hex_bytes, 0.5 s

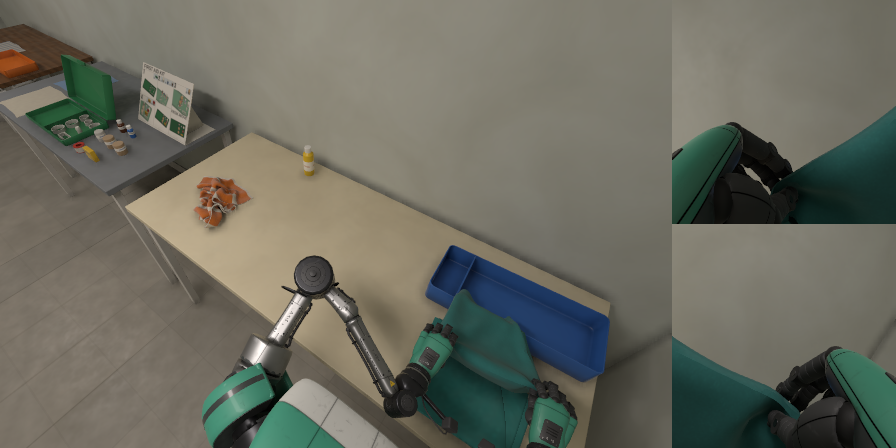R 472 810 223, 38 64 67, 33 -77 55, 0, tips 20 46 121, 23 63 127, 3 60 126, -13 53 122, -28 55 109. L 292 812 344, 48 65 59, -41 76 -50, 0, tips 18 -47 120, 22 -61 126, 5 -59 125, -12 -54 122, -28 -55 110. Base. Camera 1761, 1 74 68, 100 -1 0

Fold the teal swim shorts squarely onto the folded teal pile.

8206FA76D81A7F97FEFFF80080080080080080080080080080080080080080080080F90A775800800800FFF800800800800800800800800800800800800800800800800800800
